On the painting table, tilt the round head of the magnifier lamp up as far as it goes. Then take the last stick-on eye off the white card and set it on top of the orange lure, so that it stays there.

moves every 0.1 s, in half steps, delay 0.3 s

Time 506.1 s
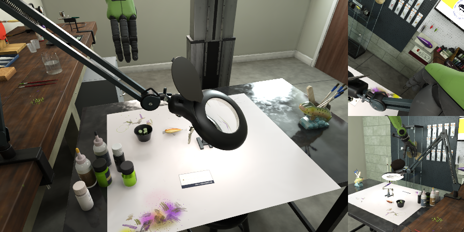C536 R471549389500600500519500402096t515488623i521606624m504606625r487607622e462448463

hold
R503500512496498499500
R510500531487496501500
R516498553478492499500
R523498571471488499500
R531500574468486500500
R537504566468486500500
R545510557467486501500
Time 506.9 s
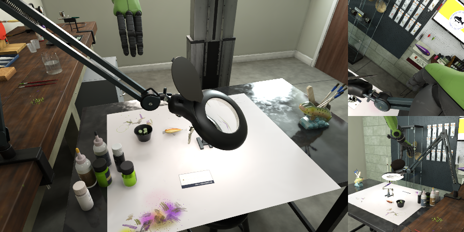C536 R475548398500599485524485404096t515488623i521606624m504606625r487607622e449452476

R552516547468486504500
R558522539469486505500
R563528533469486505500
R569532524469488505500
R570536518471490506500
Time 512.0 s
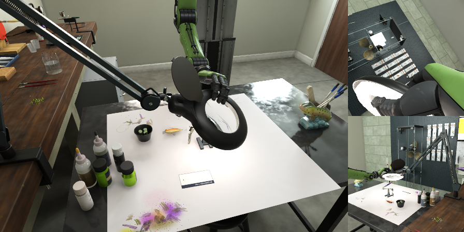C536 R531600400490555417544428447026t562533616i521575625m503573624r485576622e511561518

Rt493528491
Rt492527491i500497500
Ri500496499
hold
R503504492
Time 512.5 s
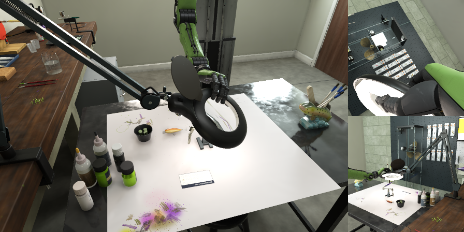C536 R531599401489554417546428448022t560537617i521574626m504572624r485575622e511561519

R502504494501500488500
R500504493503500482500
R500504493503500478500
R499504492504500473500
R499504492507500470500
R499502492507500470500
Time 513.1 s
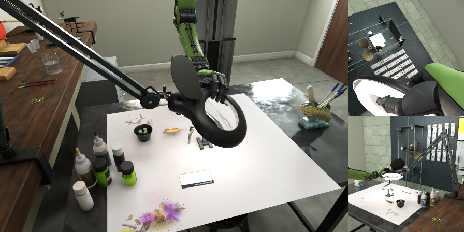C536 R531599401492554416542426448022t558536618i521573625m504572623r485575622e510561519

R499500492506500467500t503531485i500501501
R500500490507500466500i499501501
R500498490509500467500i499502501
R504496491510500465500
R507492490508500464500
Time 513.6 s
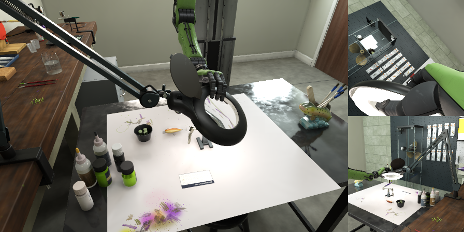C536 R531597401503555417529420448029t555530620i521574626m505574623r486578622e509560519

R509488487510500463500i500499499
R510484485510498463500
R512482487511498461500
R512482487512498462500
R513482485512498462500
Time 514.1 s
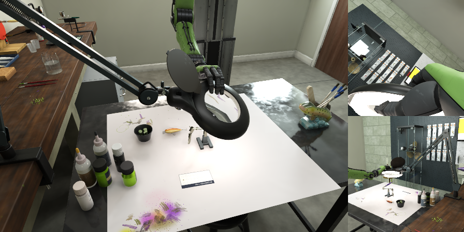C536 R532591402515555418514416447033t554527621i520574626m505576623r487580622e506560521

R513480485512498462500
R512480484514498463500
R509480484514498463500
R509480484514500463500
R506480485517500463500
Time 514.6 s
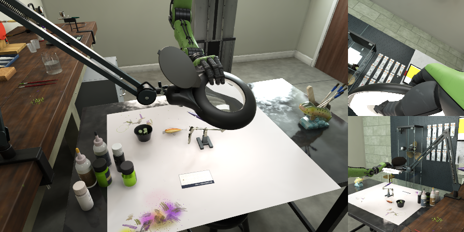C536 R532582402528552420499416445033t555527621i520574625m505576623r487579622e504560523

R503478485517500463500
R499478487518500464500
R498478489518500464500
R494478491520500462500
R489476495520500462500
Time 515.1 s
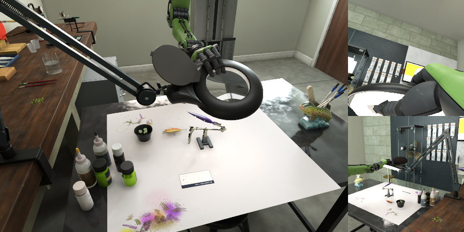C536 R533574401540549423484421441033t556527621i520574625m505576623r486578621e501560522

R485476497521498463500
R482476502521498463500
R478480507520498465500
R476484513518498468500
R476492520517498473500
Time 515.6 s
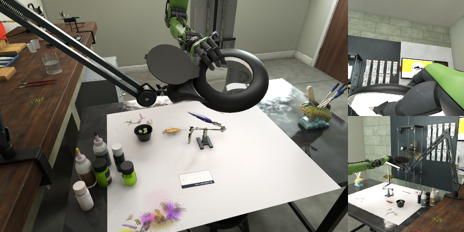C536 R532565398549546426470429436035t555525621i520574625m505576623r485578621e499559519

hold
R477504528
R476504530
Rt504538484i501499500m500485497r500487498
R480504528511498488500t503518495m500492499r500492500
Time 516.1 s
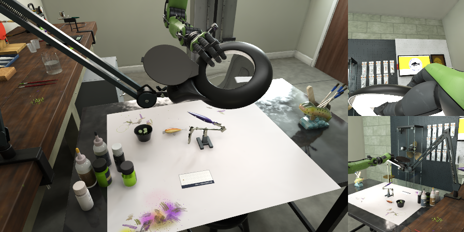C536 R532562396553543427464434434036t554525622i520574625m505577623r485579621e499559517

R486502520508498499500t500499500i499500500m500499500r500500501
R488500516504500508500t501498501i499502500m500501500r500501500
R488498516501500516500t501496501i499503500m500503500r500503500
R490496517498500520500t501496501i500505500m500504500r500504500
R490494517495500524500t490485503i500511500m500512501r501511500
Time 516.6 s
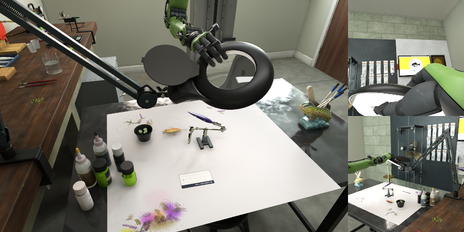C536 R533561395551545427466432434036t554525622i520575625m505577623r485579621e500559517

R481484533499498522500t482479503i501518500m500515502r501514501
R465474559506494519500t476479502r502514500
R455468576509490521500t477486500r502507500
R457466580511486525500m499502500r501501500
R469476578510482527500t486499499i500501500r501499500
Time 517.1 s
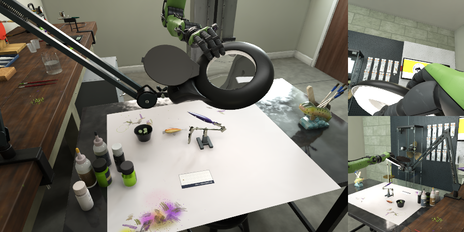C536 R529559401542554427482426435070t542507626i521591626m505592625r486593622e490557523

R484492574507478527500t490500499
R495504565505478523500m500501500
R499506556504480518500
R500504537503486512500e458458507
R501502516501492506500e478482499
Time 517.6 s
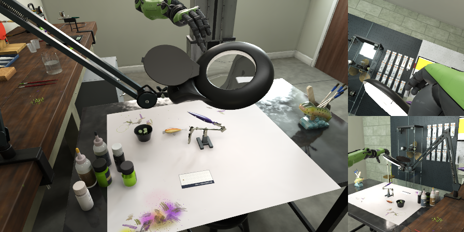C536 R520554422538570439511431428082t517498625i521596625m504595625r488597621e461539533

hold
hold
hold
hold
hold
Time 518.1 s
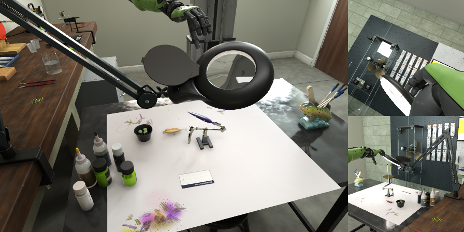C536 R520555429538573443522434429083t516498625i521596625m504596625r488596621e455534534

Rt499499500i499502500m500493499r500498500
Rt499495500i497505500m500469490r500478497
Rt499492499i495508499m501456472r501452478
Rt500492498i495507498m502459459r502450458
Rm503478461r502468454
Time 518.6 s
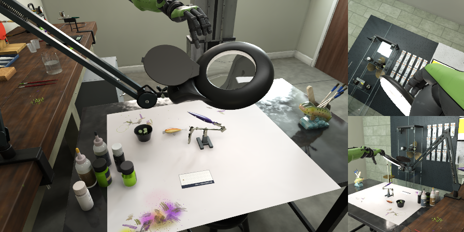C536 R520555429538573443522434429082t515497625i520597625m504591624r488595621e455534534

Rr502490467
Ri500503499
Rm500499497r500500494
Rm500500499
R500506500r500500499
